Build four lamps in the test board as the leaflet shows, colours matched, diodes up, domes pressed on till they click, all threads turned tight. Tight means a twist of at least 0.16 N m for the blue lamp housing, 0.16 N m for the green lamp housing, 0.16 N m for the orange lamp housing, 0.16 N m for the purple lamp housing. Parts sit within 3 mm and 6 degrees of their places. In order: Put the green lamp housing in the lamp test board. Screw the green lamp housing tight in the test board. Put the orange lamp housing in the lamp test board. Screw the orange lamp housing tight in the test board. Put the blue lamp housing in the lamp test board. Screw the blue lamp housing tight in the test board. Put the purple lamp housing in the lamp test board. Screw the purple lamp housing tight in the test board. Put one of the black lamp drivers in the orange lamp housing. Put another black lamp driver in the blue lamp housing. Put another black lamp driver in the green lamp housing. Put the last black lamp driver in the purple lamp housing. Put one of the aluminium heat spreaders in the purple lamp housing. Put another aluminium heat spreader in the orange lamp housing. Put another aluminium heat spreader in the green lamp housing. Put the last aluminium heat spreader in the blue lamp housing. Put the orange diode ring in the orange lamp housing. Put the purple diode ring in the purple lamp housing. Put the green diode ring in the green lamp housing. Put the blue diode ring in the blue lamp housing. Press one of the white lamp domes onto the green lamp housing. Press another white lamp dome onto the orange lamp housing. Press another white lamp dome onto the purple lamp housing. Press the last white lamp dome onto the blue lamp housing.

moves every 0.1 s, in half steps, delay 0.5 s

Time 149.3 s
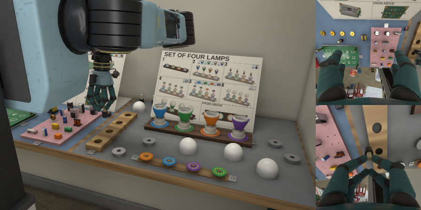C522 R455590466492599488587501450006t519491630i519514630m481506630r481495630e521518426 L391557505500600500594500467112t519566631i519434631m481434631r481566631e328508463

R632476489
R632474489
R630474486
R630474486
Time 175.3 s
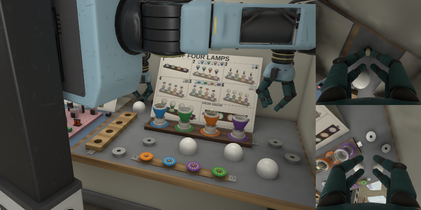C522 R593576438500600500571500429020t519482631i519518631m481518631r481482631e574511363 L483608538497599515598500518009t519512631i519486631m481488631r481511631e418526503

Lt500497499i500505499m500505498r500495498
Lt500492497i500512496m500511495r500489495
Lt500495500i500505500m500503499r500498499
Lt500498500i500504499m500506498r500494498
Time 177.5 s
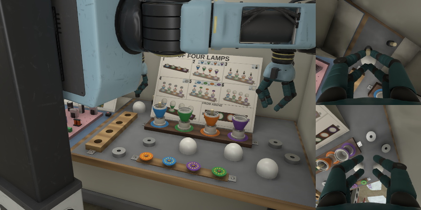C522 R593576438500600500571500429020t519482631i519518631m481518631r481482631e574510364 L477593522498599516598499518006t519511630i519488630m481494631r481505631e405518504

L591456405
L604458417
L609460424
L613460428
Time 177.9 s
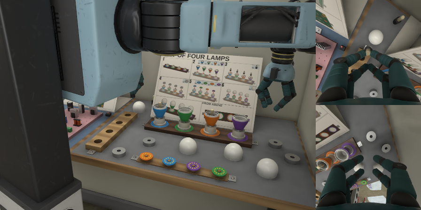C522 R593576438500600500571500429020t519482631i519518631m481518631r481482631e574511364 L479585498498599516598499518006t519511630i519488630m481494631r481505631e405516505

L614460430
L614464432
L612470432
L606498435
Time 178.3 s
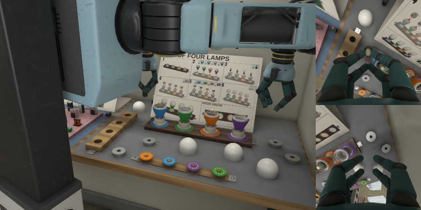C522 R593576438500600500571500429020t519482631i519518631m481518631r481482631e574511364 L497578484497599515598501518006t519511630i519488630m481494631r481505631e425514503

L595526442
L563552463
L530562481
L506548497
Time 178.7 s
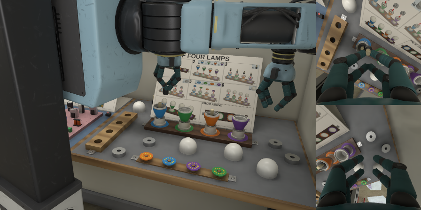C522 R593576438500600500571500429020t519482631i519518631m481518631r481482631e574511364 L515572474496599515598501518006t519511630i519488630m481494631r481505631e446513493

hold
hold
hold
hold
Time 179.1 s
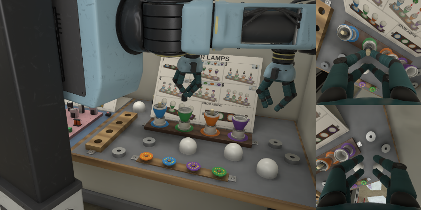C522 R594576437500600500571500429020t519482631i519518631m481518631r481482631e574511364 L528579466496599515598501518006t519511630i519488630m481494631r481505631e458516483

L498512500
L498526500
L498538500
L498540500
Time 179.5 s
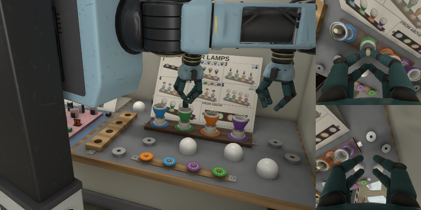C522 R593576438500600500571500429020t519482631i519518631m481518631r481482631e574511364 L529582466497599515598500518006t519511630i519488630m481494631r481505631e458518483

L496540498
L496536498
L496524500
hold
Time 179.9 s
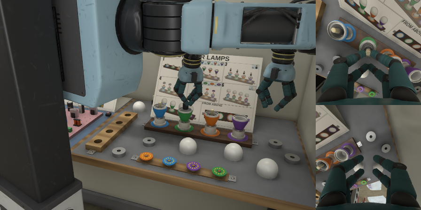C522 R593576438500600500571500429020t519482631i519518631m481518631r481482631e574511364 L529586466497599515598500518006t519511630i519488630m481494631r481505631e459520482

hold
hold
hold
hold
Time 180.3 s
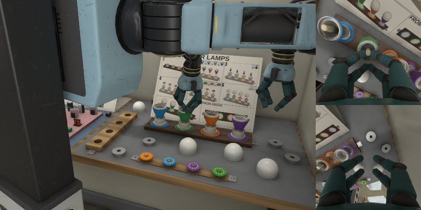C522 R593576438500600500571500429020t519482631i519518631m481518631r481482631e574511364 L529592466497599515598500518006t519511630i519488630m481494631r481505631e459523481

hold
L496500500
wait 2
Lt500495498i500508497m500509496r500490496
Lt500500501i500499500m500501500r500501500
Lt500502500i500498500m500498500r500502500
Lt500504500i500496500m500496500r500504500
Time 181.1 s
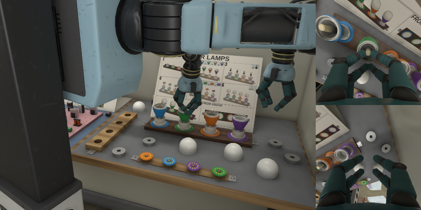C522 R593576438500600500571500429020t519482631i519518631m481518631r481482631e574511364 L529593466497599515598500518006t519511630i519488630m481494631r481505631e459523481

Lt500507499i500493500m500489499r500511499
Lt500508500i500493500
Lt500503501i500497501m500492500
Li500500501
Li500502500
hold
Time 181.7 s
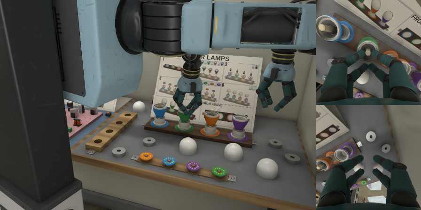C522 R593576438500600500571500429020t519482631i519518631m481518631r481482631e574511364 L529593466497599515598500518014t519515630i519484631m481490631r481509631e459523481

hold
R479494506507508493500 L494474501496500500500
R456490511514516483500 L485450506492500499500
R427484520519526478500 L458434519490500497500
R408480528519534476500 L426432532488500497500
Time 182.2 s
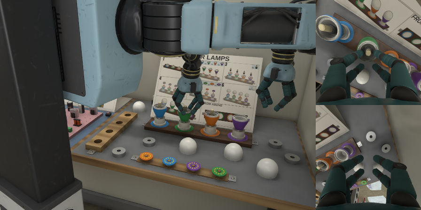C522 R593576438500600500571500429020t519482631i519518631m481518631r481482631e574511364 L528593466497599515598500518020t519518631i519482631m481482631r481518631e459523481

R396476535519540476500 L398444545488500499500
R391476538517542478500 L386454552486500498500
R391478536512542483500 L379464553486500500500
R398480535505542492500 L379466553488500501500
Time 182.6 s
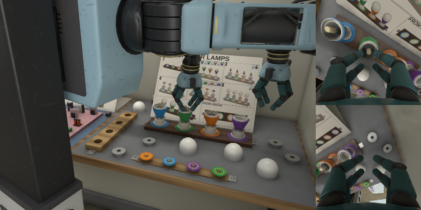C522 R588575439508600506565499424020t519482631i519518631m481518631r481482631e574511360 L526587467498599512598500518019t519518631i519482631m481482631r481518631e455520485

R414482529500536498500e500488572 L380468551490500501500
R433486521500526500500e497488560 L380468551
R460492512500516500500 L378468551
L382470549
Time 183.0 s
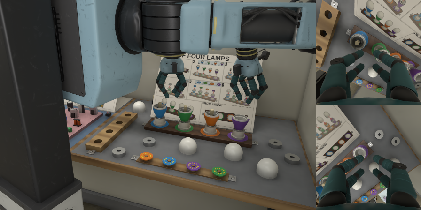C522 R570571446524596512545500410020t519482631i519518631m481518631r481482631e574510365 L509578475500600505598499518019t519518631i519482631m481482631r481518631e437517499

R494498499 L399474541
R498498498 L420480531
L452488519
L477494509
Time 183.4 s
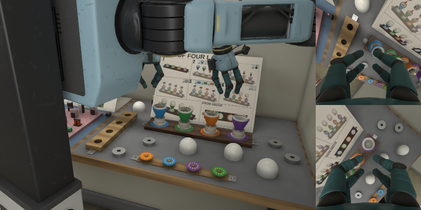C522 R558568450527596508528500404020t519482631i519518631m481518631r481482631e574509376 L488572484501600500598499518019t519518631i519482631m481482631r481518631e414514505

hold
hold
hold
hold
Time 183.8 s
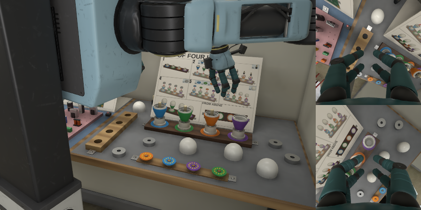C522 R557568450527596508527500404020t519482631i519518631m481518631r481482631e574509376 L473569491501600500598499518019t519518631i519482631m481482631r481518631e398513504

hold
B502503505
B507511518
B513521536
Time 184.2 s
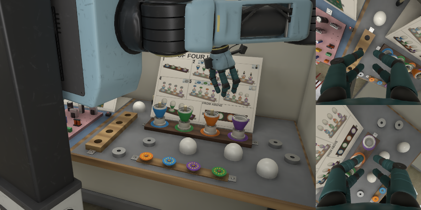C522 R558568450527596508527500404020t519482631i519518631m481518631r481482631e574509376 L473568491500600500598500518019t519518631i519482631m481482631r481518631e397513504

B517531551
B520536560
B520537560
B518532553
L503494488 B513523539
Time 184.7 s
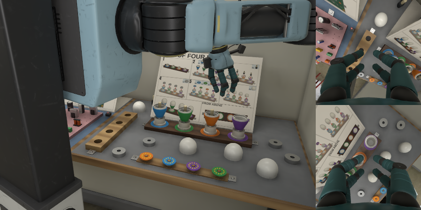C522 R555568456526596509530501405020t519482631i519518631m481518631r481482631e572509388 L469568494500600501598500521019t519518631i519482631m481482631r481518631e389513506

B507512520
hold
hold
hold
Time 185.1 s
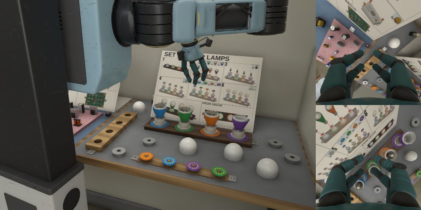C522 R532568491525596512546500411020t519482631i519518631m481518631r481482631e562508424 L440569513500600500593500538019t519518631i519482631m481482631r481518631e362513509

hold
hold
hold
hold
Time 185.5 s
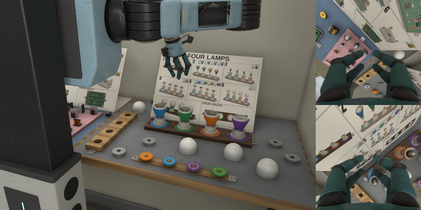C522 R524568499524596514551500414020t519482631i519518631m481518631r481482631e559509431 L432568516500600500591500542019t519518631i519482631m481482631r481518631e356513510

hold
R500474496
R496448502
R484422514
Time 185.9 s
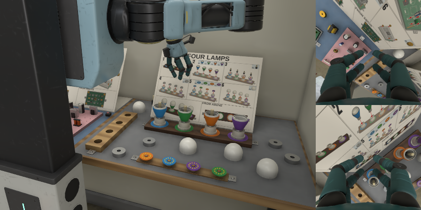C522 R524568499524596514551500414020t519482631i519518631m481518631r481482631e559509432 L432568517500600500591500542019t519518631i519482631m481482631r481518631e356513510

R468412531t500497500i500503500m500503500r500497500
R446426554
R427448574
R414466587
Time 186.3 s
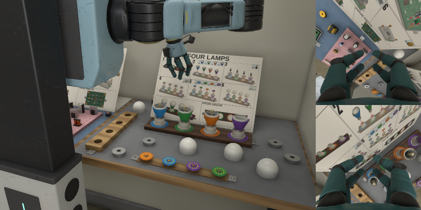C522 R525566499524596514551500414020t519482631i519518631m481518631r481482631e559507431 L432568516500600500591500542019t519518631i519482631m481482631r481518631e356513510

R409474593
R407478592
R407482592
R409492593
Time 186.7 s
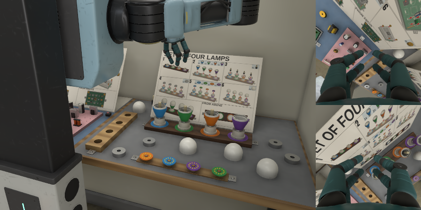C522 R519553505524596514551500414024t519480631i519520631m481520631r481480631e554502442 L432568516500600500591500542019t519518631i519482631m481482631r481518631e356513510

R414508589
R427542576504498500500
R443576558
R468606533
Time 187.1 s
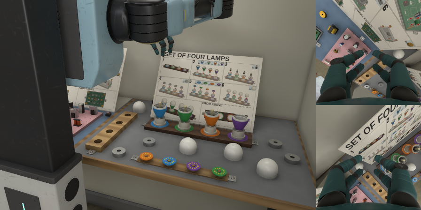C522 R503548522524596513551499414026t519479631i519521631m481521631r481479631e539500459 L432568516500600500591500542019t519518631i519482631m481482631r481518631e356513510

R489622513
R502624500
R509620495
R515608492
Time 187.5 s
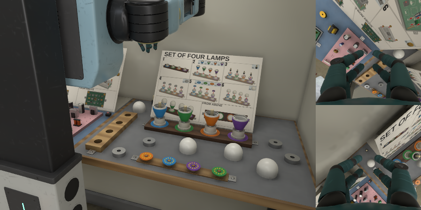C522 R489551537524596513551499414026t519479631i519521631m481521631r481479631e522503470 L432568516500600500591500542019t519518631i519482631m481482631r481518631e356513510

R521598490
R526590487
R528586487
R528578487
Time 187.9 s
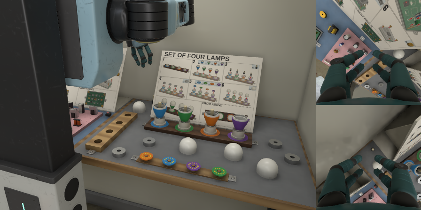C522 R486572540524596514551500414026t519479631i519521631m481521631r481479631e519512471 L432568516500600500591500542019t519518631i519482631m481482631r481518631e356513510

R523566489
R515542492
hold
hold
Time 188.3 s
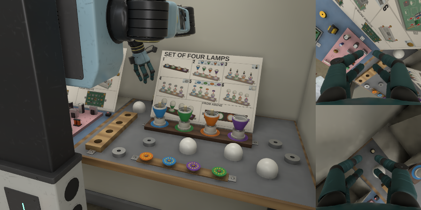C522 R490589539524596514551500414026t519479631i519521631m481521631r481479631e521520470 L432568516500600500591500542019t519518631i519482631m481482631r481518631e356513510

hold
hold
hold
hold
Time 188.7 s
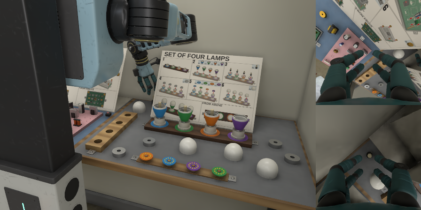C522 R493600538524596514551500414026t519479631i519521631m481521631r481479631e522524469 L432568516500600500591500542019t519518631i519482631m481482631r481518631e356513510

R502498496
hold
hold
hold
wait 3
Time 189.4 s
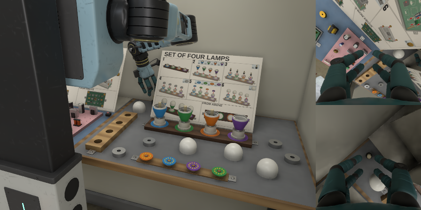C522 R493600537524596514551500414026t519479631i519521631m481521631r481479631e522524469 L432568516500600500591500542019t519518631i519482631m481482631r481518631e356513510

R498514496
R497532494
R497544494
R499544494
R500530496500500500500
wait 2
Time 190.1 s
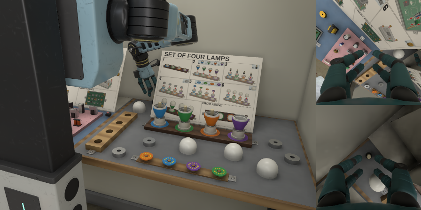C522 R493602537524596514551500414026t519479631i519521631m481521631r481479631e522525469 L432568516500600500591500542019t519518631i519482631m481482631r481518631e356513510

R500500496t500504500i500495500m500495500r500505500
hold
Rt500504500m500495500r500505500
Rt500504500i500495500m500495500r500505500
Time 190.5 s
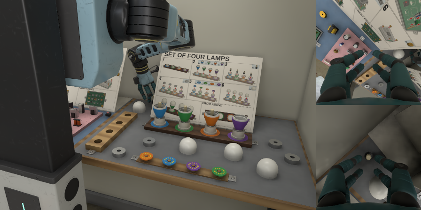C522 R493608537524596514551500414026t519479631i519521631m481521631r481479631e520528469 L432568516500600500591500542019t519518631i519482631m481482631r481518631e356513510

Rt500504500i500495500m500495500r500505500
Rt500504500m500495500r500505500
Rt500504500i500495500m500495500r500505500
Rt500504500i500495500m500495500r500505500
Rt500499500i500501500m500495500r500505500
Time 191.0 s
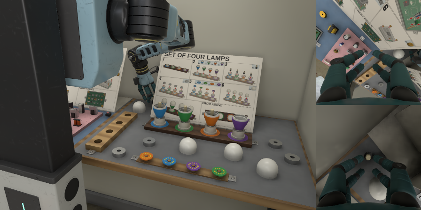C522 R493608537524596514551500414017t519483631i519517631m481516631r481484631e520528469 L432568516500600500591500542019t519518631i519482631m481482631r481518631e356513510

Rt500499500i500501500m500495500r500505500
Rt500502500i500497499m500499500r500501500
Rt500506498i500491497m500495497r500505497
Rt500509497i500486495m500491495r500509495
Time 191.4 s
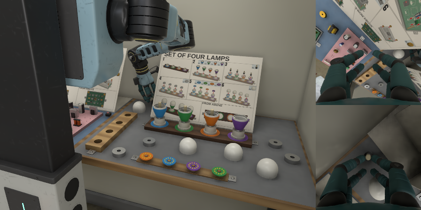C522 R493608537524596514551500414009t519487631i519512631m481510631r481490631e520528469 L432568516500600500591500542019t519518631i519482631m481482631r481518631e356513510

Ri500488496
hold
hold
R494476499t500506498i500491497m500494498r500506498
R486448502
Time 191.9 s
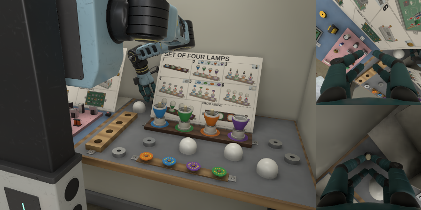C522 R493608537524596514551500414007t519488631i519512631m481507631r481493631e520528469 L432568516500600500591500542019t519518631i519482631m481482631r481518631e356513510

R475414503i500491496
R468394500i500490496m500493497r500507497e499444510
R462386480t500507497i500488495m500492496r500509496
R461390453t500509497i500486494m500490495r500510495
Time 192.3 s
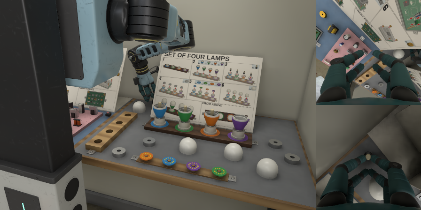C522 R493608537524596514551500414006t519488631i519511631m481506630r481494630e520528469 L432568516500600500591500542019t519518631i519482631m481482631r481518631e356513510

R464404426t500510496i500484493m500488494r500512494
R474418405t500511496i500483492m500487493r500513493
R500436391t500511495i500481491m500485492r500515492
R529450386
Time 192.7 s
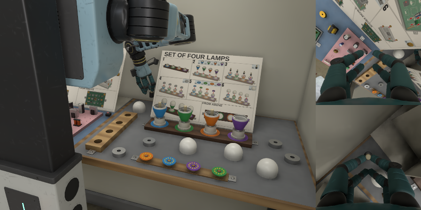C522 R489594537524596515551501414006t519488631i519511632m481506630r481494631e521519470 L432568516500600500591500542019t519518631i519482631m481482631r481518631e356512510

R559468390
R580480398
R595490406
R602496413
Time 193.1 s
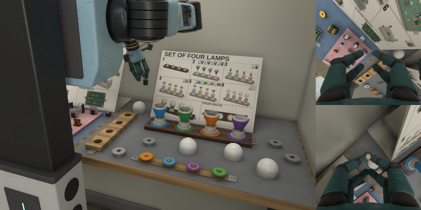C522 R483577525524596515551501414005t519489631i519511631m481506630r481494630e529511467 L432568516500600500591500542019t519518631i519482631m481482631r481518631e356512510

R606500417
R610504420
R609504422
R609504422
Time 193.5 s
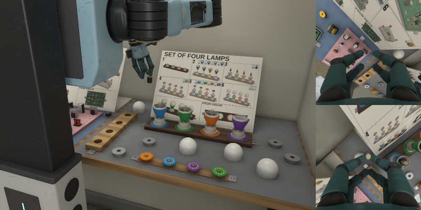C522 R493572507523596516551502414005t519489631i519511631m481505630r481494630e545508454 L432568516500600500591500542019t519518631i519482631m481482631r481518631e356512510

R609504422
R609504422
R609504422
R609504422
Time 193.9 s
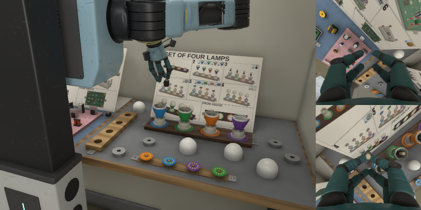C522 R511572493523596515551501414005t519489631i519511631m481505630r481494630e558509434 L432568516500600500591500542019t519518631i519482631m481482631r481518631e356512510

R609504422498502498500
R607504421
R607504423e461516379
R607504423e458516393
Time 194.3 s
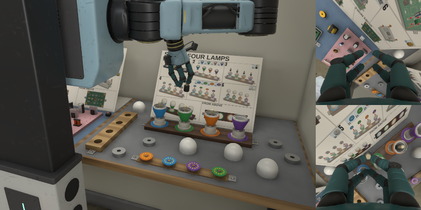C522 R530572480523596515551501414005t519489631i519511631m481505630r481494630e564511408 L432568516500600500591500542019t519518631i519482631m481482631r481518631e356512510

R605514425t500509496i500483491m500487493r500513493e456516409
R596528430t500510495i500481490m500485492r500515492e460510429
R570542447e473506457
R540548468t500511495e488500483
